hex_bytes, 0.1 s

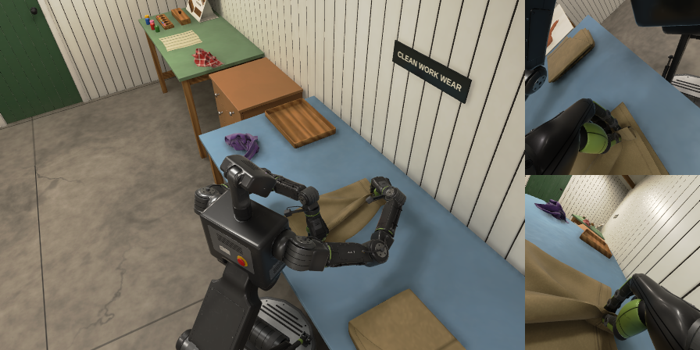R 390 1372 1354, -8 90 43, -16 -43 89, 1, tips 17 30 124, 21 46 124, 8 47 126, -13 47 122, -28 49 110. L 81 1364 1080, -13 96 25, -41 -28 87, 0, tips 17 -41 125, 24 -55 125, 3 -52 126, -13 -47 122, -28 -49 109. Base. Camera 1419, -6 67 74, 100 9 0

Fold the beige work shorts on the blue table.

7FC7F18137D57FE801FFF8008008008008008008008008008008008008008008008017CA8377D5804800FFF800800800800800800800800800800800800800800800800800800
